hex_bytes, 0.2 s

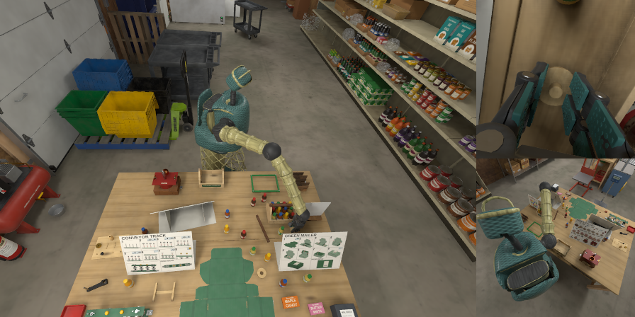R 506 1488 629, 0 100 0, -8 0 100, 30. Base. Camera 1518, 4 75 66, 100 -6 0

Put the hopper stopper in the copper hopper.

800800800800800800FFE800800800
